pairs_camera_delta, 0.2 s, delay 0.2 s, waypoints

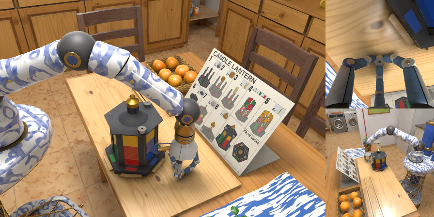R 61 207 934, -3 79 61, 32 -57 75, 22, tips 0 -20 146, 16 9 145, -16 9 145. Base. Camera 763, 3 -79 -61

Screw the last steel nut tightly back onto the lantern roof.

position x=+0 y=+1 z=+1 grip=-19 thumb thumb_x=+0 thumb_y=+25 thumb_z=-15 index index_x=-31 index_y=-18 index_z=-23 middle middle_x=+30 middle_y=-17 middle_z=-22 | base forward=+0 left=+0 turn_left=+0.0
